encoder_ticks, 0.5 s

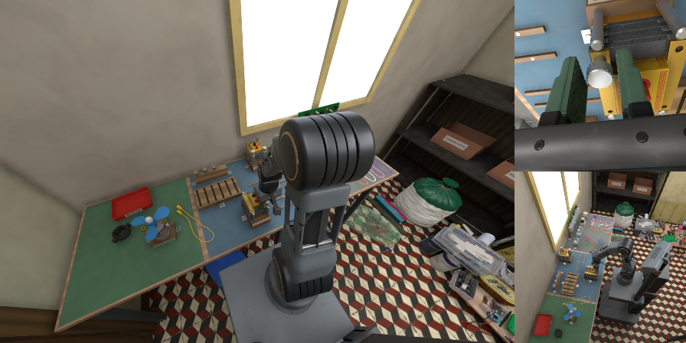R joints 12 8 140 0 32 167, 340 -60 152, -1 0 -100, -3 100 0, 29. Torso joints 517. Base. Camera 12 134 763, 61 -27 -75, -41 -91 0
2183,2137,3643,2043,2415,3948,29,517,0,0,2048

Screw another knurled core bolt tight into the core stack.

2173,2102,3623,2042,2468,3920,36,517,0,0,2048
